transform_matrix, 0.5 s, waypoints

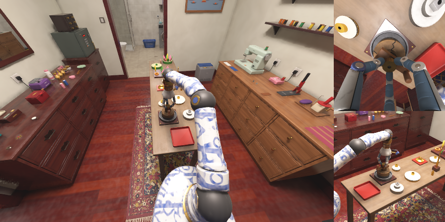R 625 128 937, -1 1 -100, -97 -26 1, 28, tips 0 -21 147, 18 10 147, -21 12 146. Base. Head -1 46. Camera -10 149 1508, 71 -1 -70, -2 -100 0
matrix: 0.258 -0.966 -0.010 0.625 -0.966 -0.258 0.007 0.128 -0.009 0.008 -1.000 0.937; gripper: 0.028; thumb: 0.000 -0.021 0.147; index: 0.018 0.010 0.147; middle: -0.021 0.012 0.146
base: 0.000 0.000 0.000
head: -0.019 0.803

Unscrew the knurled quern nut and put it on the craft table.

matrix: -0.598 -0.802 -0.006 0.624 -0.802 0.598 0.010 0.129 -0.004 0.011 -1.000 0.941; gripper: 0.035; thumb: 0.000 -0.024 0.147; index: 0.021 0.013 0.146; middle: -0.024 0.013 0.146
